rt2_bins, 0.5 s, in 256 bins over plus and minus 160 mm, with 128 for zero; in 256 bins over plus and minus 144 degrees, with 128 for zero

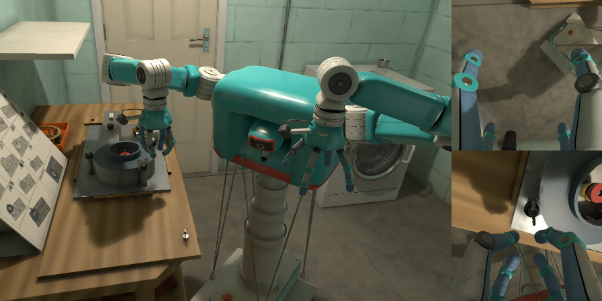R 428 -172 136, 0 0 -100, -95 -33 0, 30, tips 0 -21 124, 22 0 123, 0 22 123, -22 0 123. L 394 262 209, 0 0 -100, 0 -100 0, 126, tips 0 73 123, 73 0 123, 0 -73 123, -73 0 123. Base. Camera 1054 435 603, -75 -46 -47, -55 83 6

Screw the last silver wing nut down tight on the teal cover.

0 163 186 117 128 128 180 194 128 128 128 128 128 128 128 128 128 128 128 128 128 128 128 128 128 128 0 128 128 128 128 128 128 128 128 128 128 128 128 128 128 128
